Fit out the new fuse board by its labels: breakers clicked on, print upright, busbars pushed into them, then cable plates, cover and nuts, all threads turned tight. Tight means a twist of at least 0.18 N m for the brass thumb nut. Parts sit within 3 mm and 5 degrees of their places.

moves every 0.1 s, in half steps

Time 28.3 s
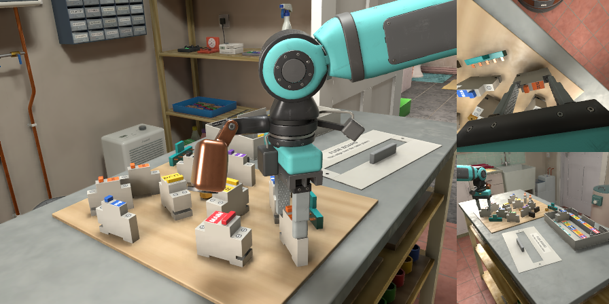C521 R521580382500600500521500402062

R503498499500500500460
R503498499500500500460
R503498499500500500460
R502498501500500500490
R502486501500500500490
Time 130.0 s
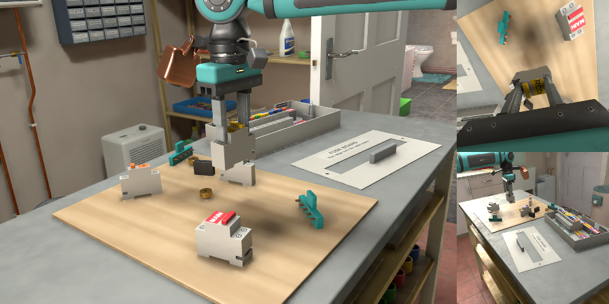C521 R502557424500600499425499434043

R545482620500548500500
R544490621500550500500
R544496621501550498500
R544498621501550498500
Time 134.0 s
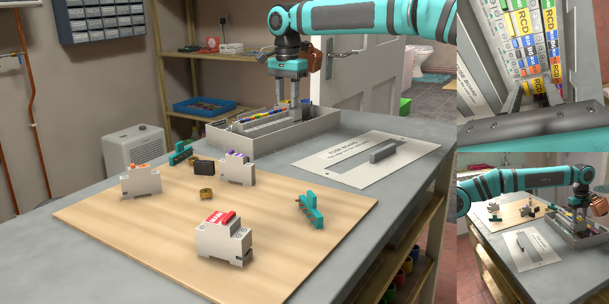C521 R540576535500600500436500577043

R500530496
R499532497
R501534498
R499540497
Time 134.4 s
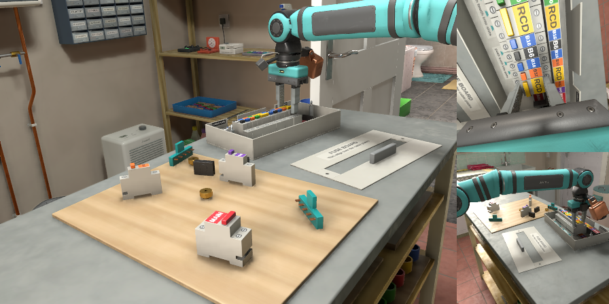C521 R540579535499600501436499577043

R498544499
R498522499
R499498497498500499500
R501492498
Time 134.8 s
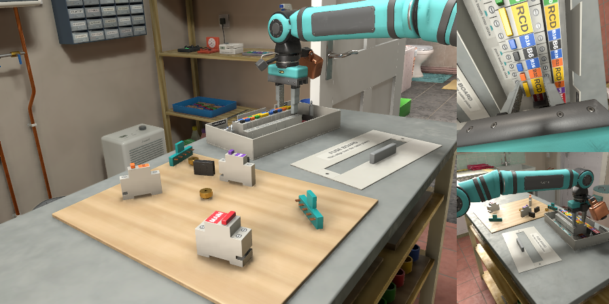C521 R540579535500600501436499577043

hold
hold
hold
R500492496498500499518
hold
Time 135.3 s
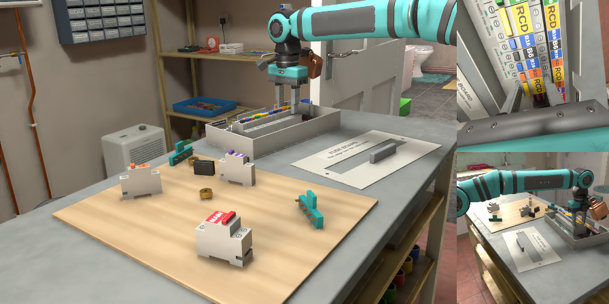C521 R540579535500600500436499577056

hold
hold
R501486498
R501464498
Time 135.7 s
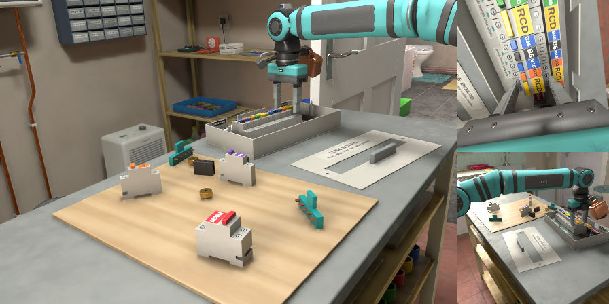C521 R540578535500600500436500577061

R488448484500496500500
R465444457500488500500
R441456430500478500500
R426470412500472500500
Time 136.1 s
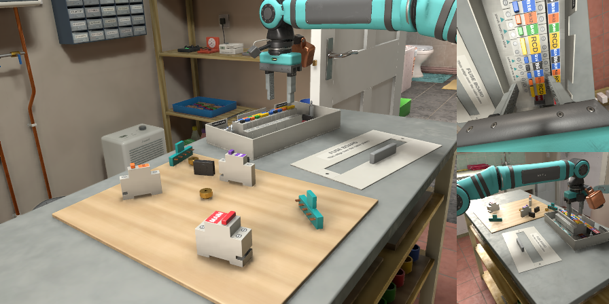C521 R533569527500600500430500571061

R419484404500468500500
R417492403500468500500
R417496403499468502500
R417498403499468502500
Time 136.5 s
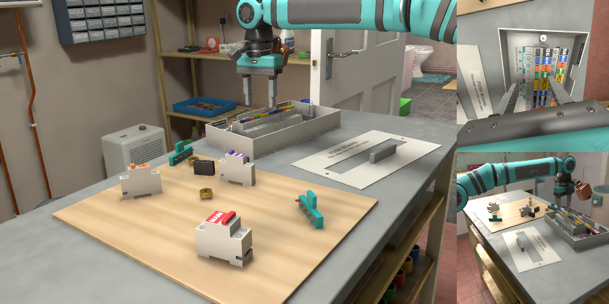C521 R519568512500600500418500558061

R417498403499468502500
R417496403500468500500
R417496403500468500500
R417496403499468502500
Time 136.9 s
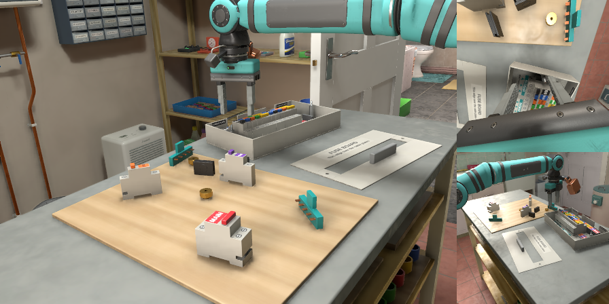C521 R502568492501600500407500537061

R419498404499468502500
R419496404499468502500
R419498404500468500500
R418498405499468502500
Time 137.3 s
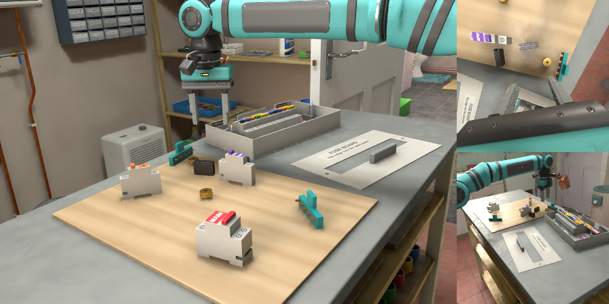C521 R488568477500600500402500520061

R418496405499468502500
R419496404499468502500
R419498404500468500500
R419498404500468500500
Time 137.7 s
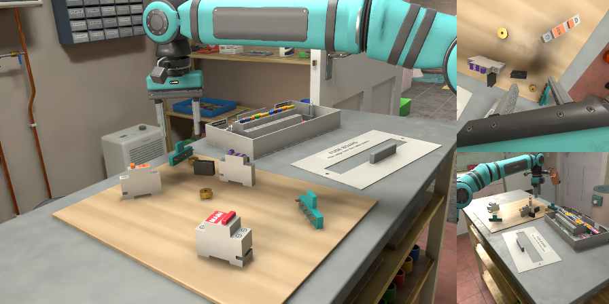C521 R471568457500600500400500496061

R420498406499468502500
R421498405499468502500
R429502414499472502500
R443510431499478502500
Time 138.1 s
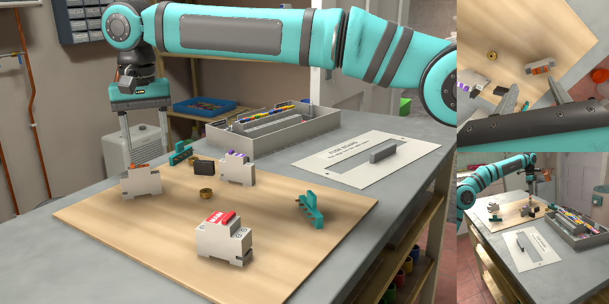C521 R456568440500600500403500477061

R465514457499486502500
R484514479
R497510494
R503506499498500499500
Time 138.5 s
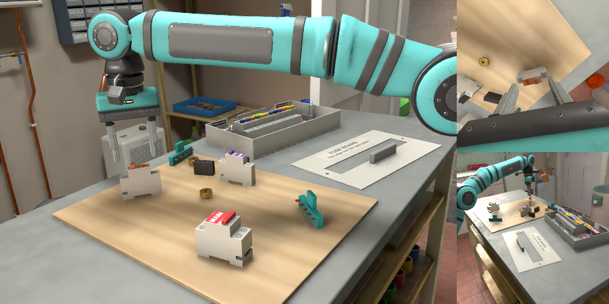C521 R452571436500600500404500473061

hold
R503498499500500500500
R503496499
hold
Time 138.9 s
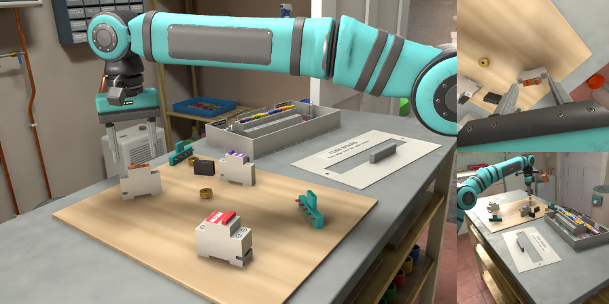C521 R453572436500600500404500473061

R504508500
R506528501500498500500
R506540501
R504540500
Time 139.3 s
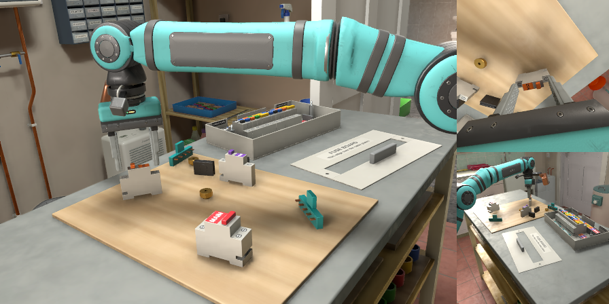C521 R453577436500600500404500472061

R502528501
hold
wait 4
R504496500
R506496501
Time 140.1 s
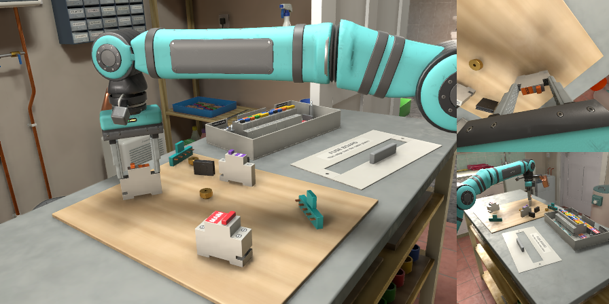C521 R453580437500600500404500472061

hold
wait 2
R502496501500500500460
R502496501500500500460
R502498501500500500460
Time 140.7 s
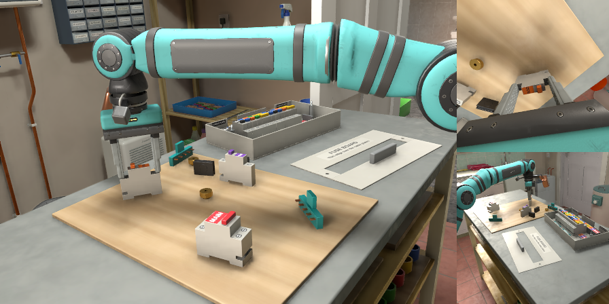C521 R453580437500600500404500472061

hold
hold
R504496500500500500460
R504496500500500500490
R503496499499500502490
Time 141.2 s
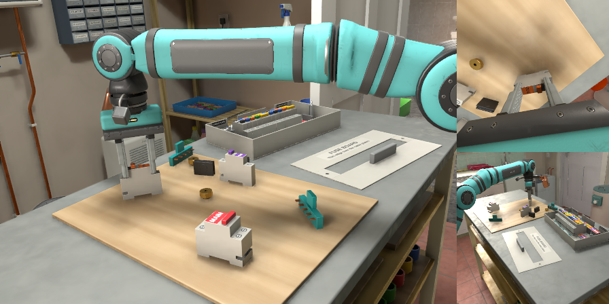C521 R453580437500600500404500472043

R503492499499500502490
R503474499
R505448503
R512418511502494501500
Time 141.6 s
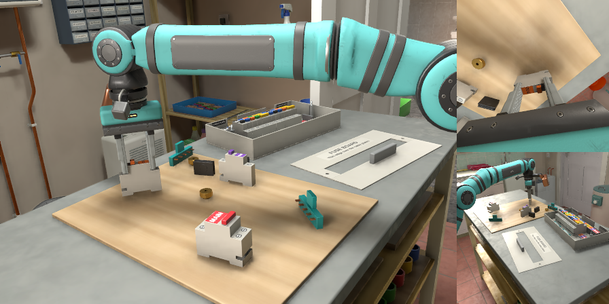C521 R453577437500600500404500472043

R526398524500486500500
R545402546500474500500
R563418568500464500500
R578444585500456500500
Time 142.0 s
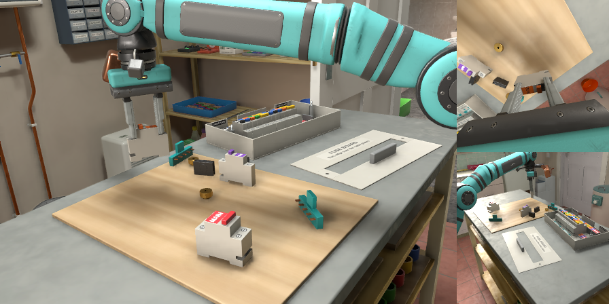C521 R460560444500600500409500458043

R586464592500450500500
R591482595500448500500
R590490597502448501500
R592494598502448501500
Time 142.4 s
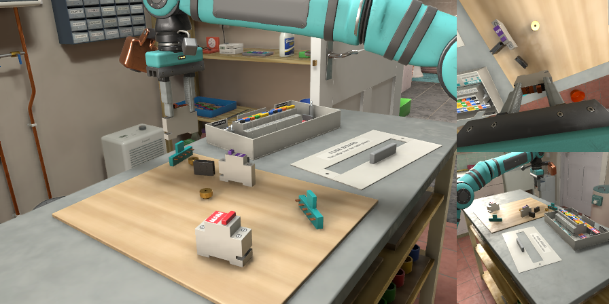C521 R475556461500600499427499432043

R589496599502448501500
R589496599501448498500
R590496597501448498500
R590496597500446500500
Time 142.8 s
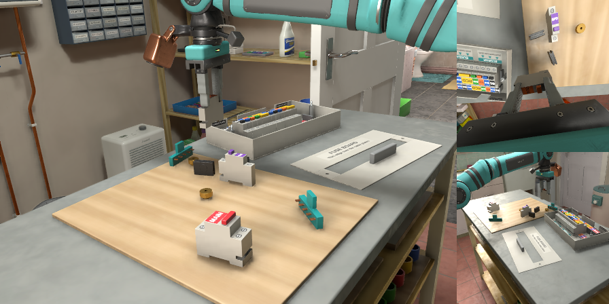C521 R491556479500600500454500411043

R592496598500446500500
R592496598500446500500
R591498600501448498500
R589496599502448501500
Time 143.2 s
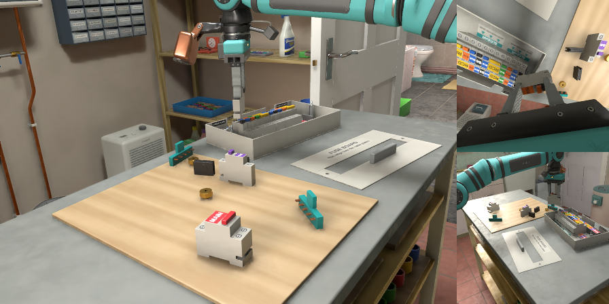C521 R508556497500600500487500401043

R590496597502448501500
R590496597500446500500
R590496597501446498500
R587498598501448498500
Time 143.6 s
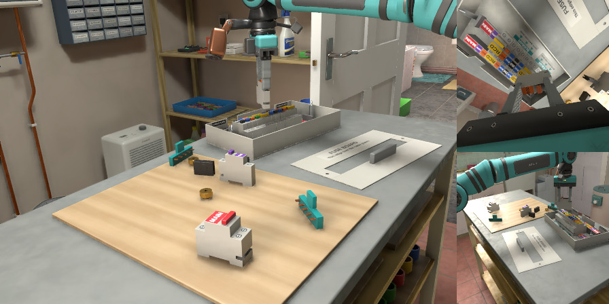C521 R524556516499600500521500402043

R588498596501448498500
R588500596500448500500
R588504593500448500500
R572512575500458500500
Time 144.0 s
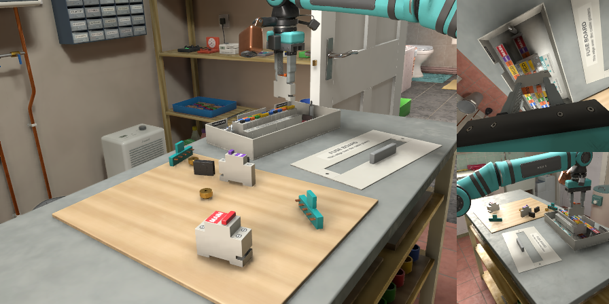C521 R540556533499600500552500414043

R554518556501468498500
R527520529
R510516510
R503508499
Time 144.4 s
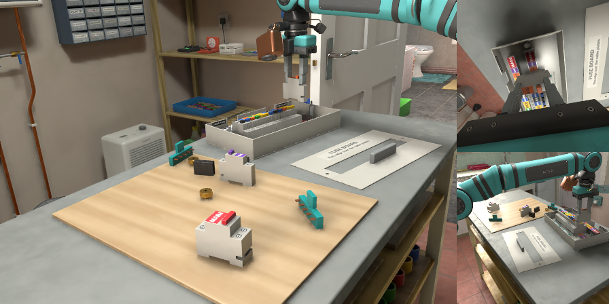C521 R547560541500600500563500423043

R502500497502500501500
hold
hold
R499498497
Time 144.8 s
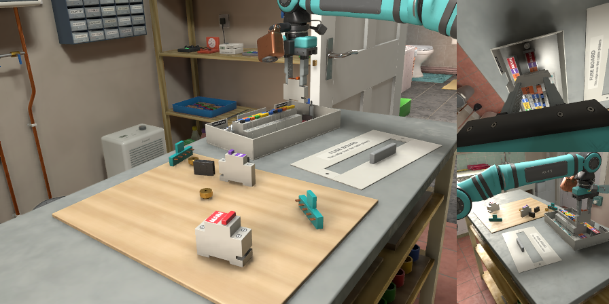C521 R547561541500600500563500423043

hold
hold
R498496496
R498498496
R498498496
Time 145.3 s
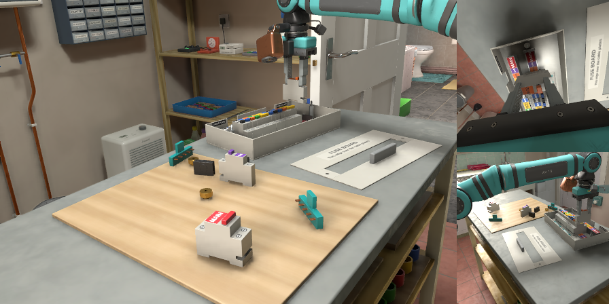C521 R547561541500600500563500423043

hold
R500496496
hold
hold
R499518497
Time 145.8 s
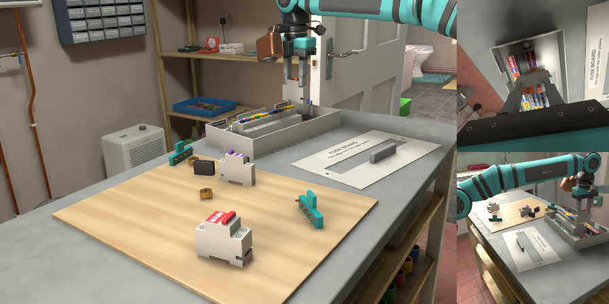C521 R547561541500600500563500423043

R500542496
R498560496
R500562496
R498556495
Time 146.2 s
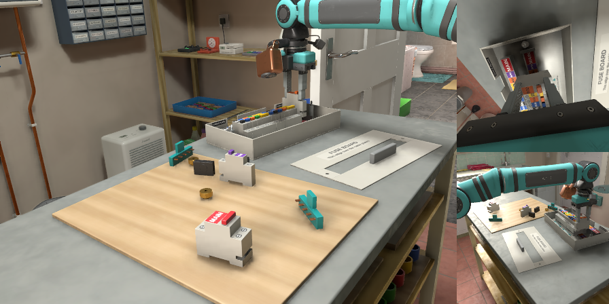C521 R546572540500600500563500423043

R498548495
R498536495
R499530497
R499532497
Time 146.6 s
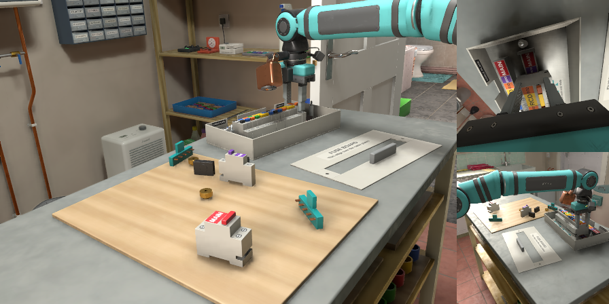C521 R546580540500600500563500423043

R499536497
R501540498498500499500
R500544500
R500522500
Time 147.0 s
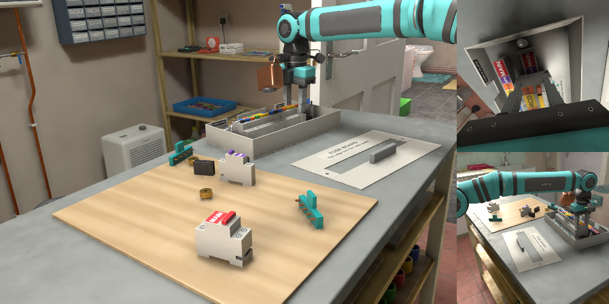C521 R546580540499600501563501423043

R500498500
R501492498
hold
hold
hold
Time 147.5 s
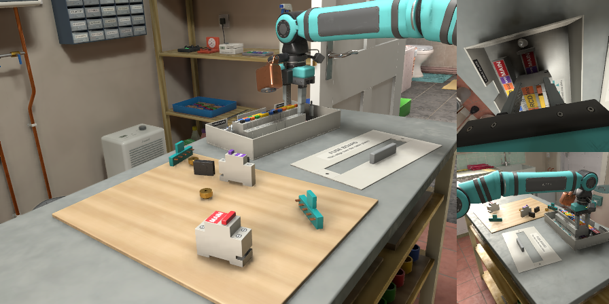C521 R546580540499600500563501423043

R502492497498500499519
hold
hold
R501496498
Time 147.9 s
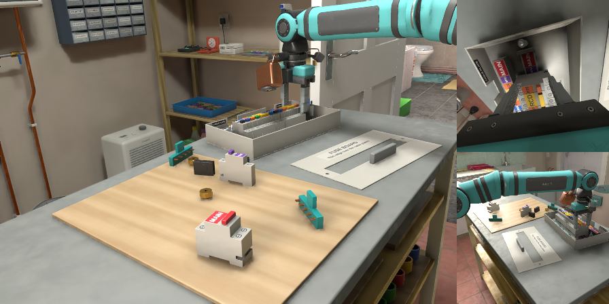C521 R546580540500600500563500423062

R501486498
R501466498
R494448483500498500500
R480440454500496500500
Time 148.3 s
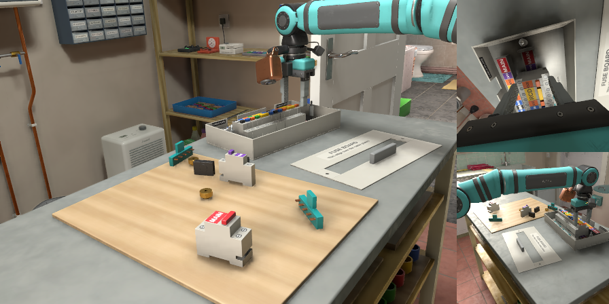C521 R545574539500600499564500423062

R465448423500492500500
R455464401500490500500
R451480392500488500500
R447490387500488500500
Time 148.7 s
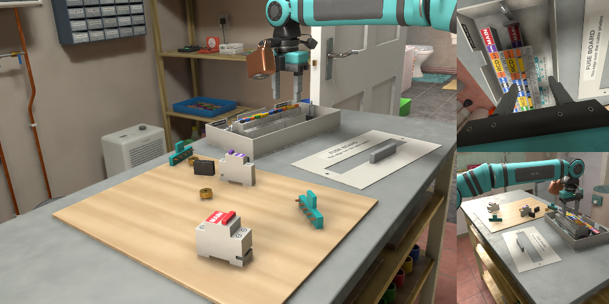C521 R537568521500600500569500427062

R448494385500488500500
R448496388500488500500
R450496389499488502500
R448498388499488502500
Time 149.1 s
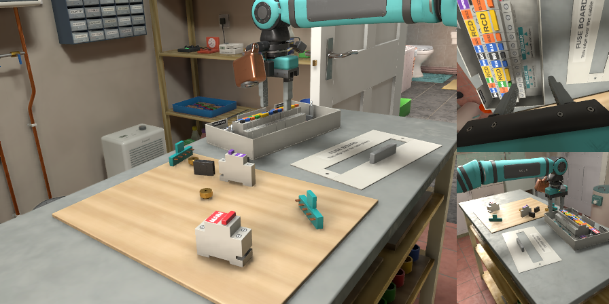C521 R527568501500600500574500433062

R449496386499488502500
R449498386500488500500
R450496389500488500500
R450498389500488500500
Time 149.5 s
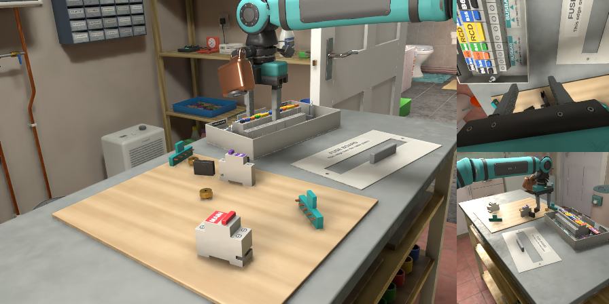C521 R518568480500600500579500439062

R448498388499488502500
R448498388499488502500
R450496389499488502500
R450498389498488499500
